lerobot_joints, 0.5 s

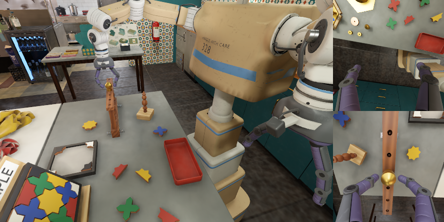R joints 105 27 -120 63 -75 22 139, 486 -338 214, -1 0 -100, 97 -23 -1, 44, tips 0 -31 146, 0 30 146. L joints -17 131 17 119 -65 30 -132, 307 432 322, 0 0 -100, 0 -100 0, 126, tips 0 75 146, 0 -74 147. Torso joints 586. Base. Camera 608 523 599, -39 -73 -56, -88 47 0
{"right_j1.pos": 105.2, "right_j2.pos": 27.3, "right_j3.pos": -120.3, "right_j4.pos": 63.5, "right_j5.pos": -74.8, "right_j6.pos": 22.2, "right_j7.pos": 138.8, "right_grip.pos": 35, "right_thumb_x.pos": 0.0, "right_thumb_y.pos": -30.7, "right_thumb_z.pos": 146.3, "right_index_x.pos": 0.0, "right_index_y.pos": 30.0, "right_index_z.pos": 146.2, "left_j1.pos": -17.1, "left_j2.pos": 130.6, "left_j3.pos": 16.8, "left_j4.pos": 118.7, "left_j5.pos": -64.7, "left_j6.pos": 30.4, "left_j7.pos": -131.8, "left_grip.pos": 100, "left_thumb_x.pos": 0.0, "left_thumb_y.pos": 74.6, "left_thumb_z.pos": 146.0, "left_index_x.pos": 0.0, "left_index_y.pos": -74.1, "left_index_z.pos": 146.5, "t1.pos": 585.6, "forward.pos": 0.0, "left.pos": 0.0, "turn_left.pos": 0.0}

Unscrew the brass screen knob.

{"right_j1.pos": 105.2, "right_j2.pos": 28.1, "right_j3.pos": -119.8, "right_j4.pos": 64.9, "right_j5.pos": -74.2, "right_j6.pos": 21.2, "right_j7.pos": 138.6, "right_grip.pos": 21, "right_thumb_x.pos": 0.0, "right_thumb_y.pos": -22.6, "right_thumb_z.pos": 146.3, "right_index_x.pos": 0.0, "right_index_y.pos": 21.2, "right_index_z.pos": 146.9, "left_j1.pos": -17.2, "left_j2.pos": 130.6, "left_j3.pos": 16.9, "left_j4.pos": 118.7, "left_j5.pos": -64.7, "left_j6.pos": 30.4, "left_j7.pos": -131.7, "left_grip.pos": 100, "left_thumb_x.pos": 0.0, "left_thumb_y.pos": 74.6, "left_thumb_z.pos": 146.0, "left_index_x.pos": 0.0, "left_index_y.pos": -74.1, "left_index_z.pos": 146.5, "t1.pos": 585.6, "forward.pos": 0.0, "left.pos": 0.0, "turn_left.pos": 0.0}
